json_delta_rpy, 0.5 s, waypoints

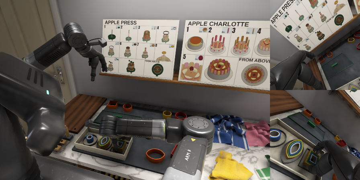R 433 20 910, 0 1 -100, 100 0 0, 46, tips 15 16 124, 24 77 125, 6 77 125, -10 42 56, -22 41 51. L 554 152 1205, 0 0 -100, -100 0 0, 96, tips 15 12 123, 23 -106 124, 6 -106 125, -10 -40 66, -21 -39 60. Base. Camera -76 -231 1505, 83 27 -48, 30 -95 -2

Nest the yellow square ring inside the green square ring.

{"right": {"position": {"x": 0.0, "y": 0.0, "z": -4.0}, "grip": 0.52, "thumb": {"thumb_x": 0.0, "thumb_y": -2.1, "thumb_z": 0.3}, "index": {"index_x": -0.4, "index_y": 2.7, "index_z": 0.2}, "middle": {"middle_x": -0.1, "middle_y": 2.6, "middle_z": 0.4}, "ring": {"ring_x": -0.1, "ring_y": 0.2, "ring_z": -0.1}, "little": {"little_x": 0.4, "little_y": 0.0, "little_z": 0.0}}, "left": {"position": {"x": 0.0, "y": 0.0, "z": -0.1}, "rotation": {"roll": 0.0, "pitch": -0.1, "yaw": 0.0}, "thumb": {"thumb_x": -0.1, "thumb_y": -0.3, "thumb_z": 0.1}, "index": {"index_x": -0.1, "index_y": -0.1, "index_z": 0.0}, "ring": {"ring_x": -0.2, "ring_y": -0.2, "ring_z": 0.2}, "little": {"little_x": 0.6, "little_y": 0.8, "little_z": 0.5}}, "base": {"forward": -0.8, "left": -0.4, "turn_left": 0.0}}
